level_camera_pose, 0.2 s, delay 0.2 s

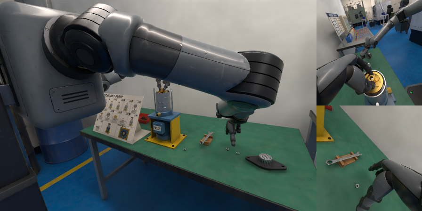R 335 380 665, 0 100 -1, 29 1 96, 71, tips 17 -13 122, 29 105 124, 6 44 75, -13 40 66. L 17 137 846, -18 91 -36, -90 0 45, 6, tips 17 -30 123, 25 -59 125, 6 -45 64, -14 -43 56. Base. Camera 456, -2 27 96, 100 8 0
R584595416500600499529501596071t500500500i500500500m500500500r500500500 L504534462482591464410500545006t500500500i500500500m500500500r500500500 B500500500

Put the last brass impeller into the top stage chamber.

R584596416500600499529501596047t500516502i498481496 L505537462482591464410500545000t504486496i499513495
